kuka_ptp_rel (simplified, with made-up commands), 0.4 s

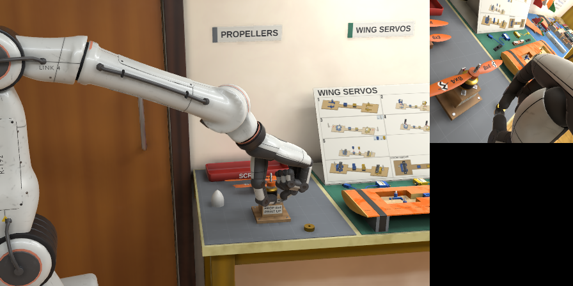R joints 1 -5 118 11 33 -36, 603 49 74, 7 1 -100, 97 23 7, 3, tips 25 49 155, 25 83 157, 9 63 93, -14 60 83, -31 58 75. Torso joints 360. Camera 189 -828 517, 27 92 -29, 96 -30 -3

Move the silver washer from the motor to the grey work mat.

PTP_REL {A1 0.02, A2 4.06, A3 5.19, A4 10.98, A5 -9.93, A6 -6.53}
GRIP(0.0)
SET_thumb({thumb_x 1.0, thumb_y 2.1, thumb_z -1.2})
SET_index({index_x 0.4, index_y -1.4, index_z -0.5})
SET_middle({middle_x 0.0, middle_y 0.3, middle_z -2.1})
SET_ring({ring_x 0.1, ring_y 0.6, ring_z -1.8})
SET_little({little_x -0.1, little_y 0.4, little_z -1.0})
